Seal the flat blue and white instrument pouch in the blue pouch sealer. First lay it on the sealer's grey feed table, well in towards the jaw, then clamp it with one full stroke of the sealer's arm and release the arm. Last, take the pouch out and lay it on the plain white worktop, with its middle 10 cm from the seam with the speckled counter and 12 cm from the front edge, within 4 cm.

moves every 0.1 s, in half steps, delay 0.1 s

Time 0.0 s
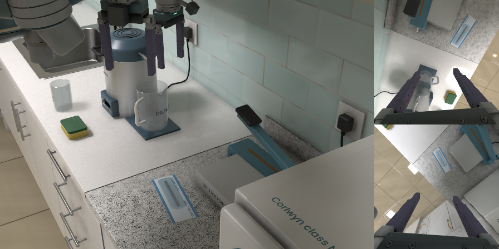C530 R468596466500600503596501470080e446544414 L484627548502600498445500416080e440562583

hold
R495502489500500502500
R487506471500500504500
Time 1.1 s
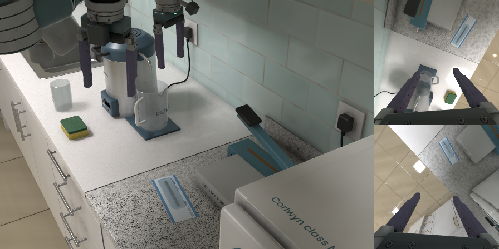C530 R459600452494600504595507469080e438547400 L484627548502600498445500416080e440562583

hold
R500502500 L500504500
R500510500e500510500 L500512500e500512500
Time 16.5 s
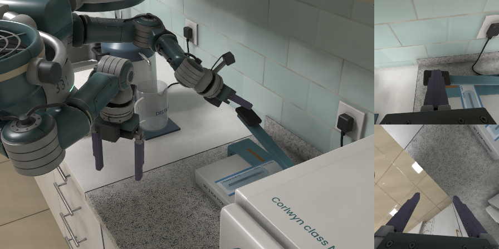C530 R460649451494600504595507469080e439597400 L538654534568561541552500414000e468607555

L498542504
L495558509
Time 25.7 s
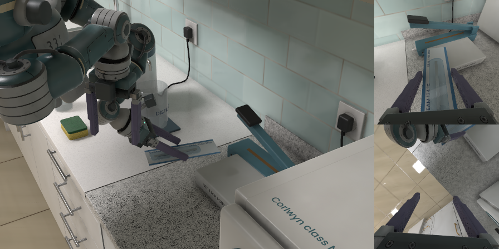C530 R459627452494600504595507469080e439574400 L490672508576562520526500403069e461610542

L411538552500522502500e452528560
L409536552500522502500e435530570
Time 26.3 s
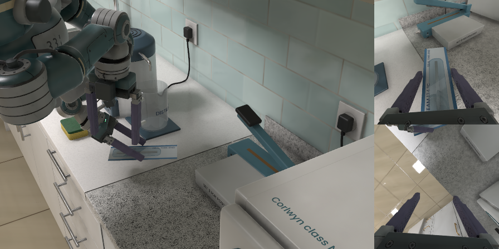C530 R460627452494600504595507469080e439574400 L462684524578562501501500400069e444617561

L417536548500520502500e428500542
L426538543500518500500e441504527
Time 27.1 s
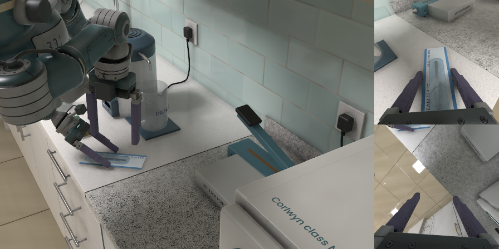C530 R459627452494600504595507469080e439574400 L439700538577563488484500401069e424622567

hold
L500502500500500500511
hold
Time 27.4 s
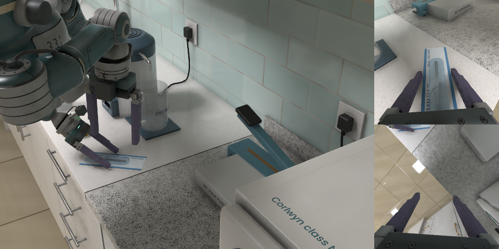C530 R460627452494600504595507469080e439574400 L439700538577563488484500401069e424622567

hold
hold
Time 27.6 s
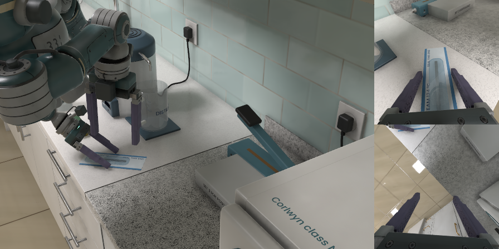C530 R460627452494600504595507469080e439574400 L439700538577562487484500401071e424622567

hold
hold
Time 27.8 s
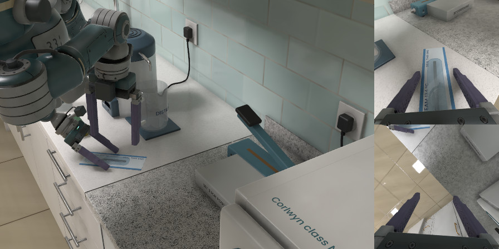C530 R459627451494600504595507469080e439574400 L439700537577562487484500401079e424622567

L503500506
L501486506
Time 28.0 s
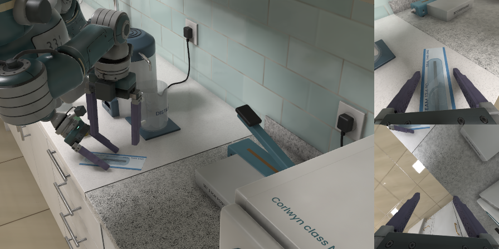C530 R459627451494600504595507469080e439574400 L439700537577562487484500401079e424622567

L498466504
L488446503e500472532
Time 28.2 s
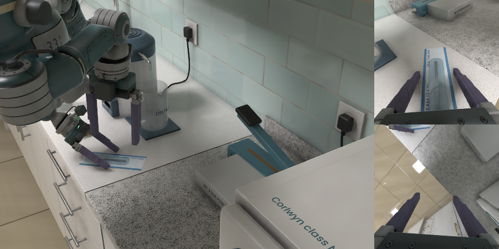C530 R459627452494600504595507469080e439574400 L439699538577563488484500401080e424622567

L478434504e490466537
L468434506e480466536
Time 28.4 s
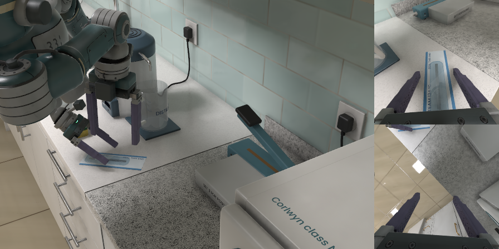C530 R460627451494600504595507469080e439574400 L438694538577563488484500401080e425619570

L468438506e479472531
L472452505e484480522
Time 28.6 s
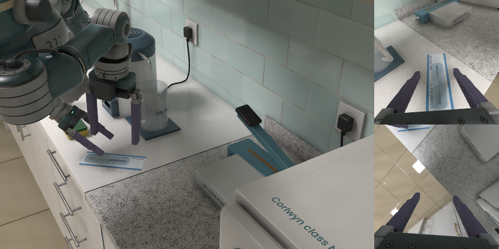C530 R460627452494600504595507469080e439574400 L435687538576563488484500401080e423615574

L480466502e486486516
L490482501
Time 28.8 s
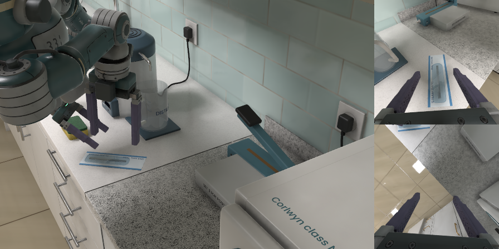C530 R459627452494600504595507469080e439574400 L432682539576563488484500401080e421613577

hold
hold
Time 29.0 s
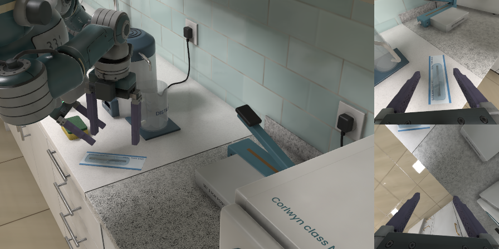C530 R459627452494600504595507469080e439574400 L431679539577563488484500401080e420612578

hold
hold
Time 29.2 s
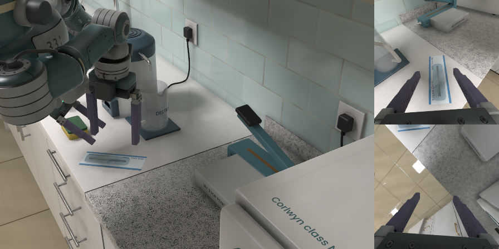C530 R460627452494600504595507469080e439574400 L431679539577563488484500401080e420612578

hold
hold
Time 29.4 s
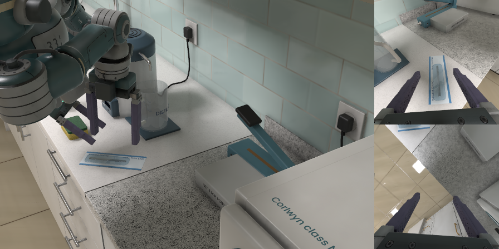C530 R460627452494600504595507469080e439574400 L431679539577563488484500401080e420612578

hold
hold
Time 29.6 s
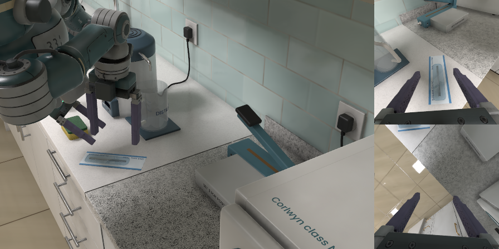C530 R460627452494600504595507469080e439574400 L431679539577563488484500401080e420612578

hold
hold
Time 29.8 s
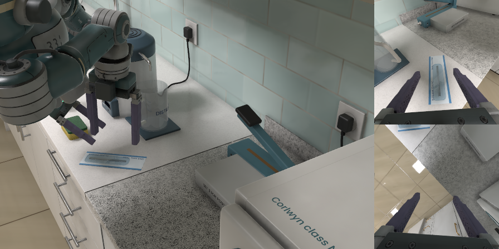C530 R459627452494600504595507469080e439574400 L431679539577563488484500401080e420612578

done
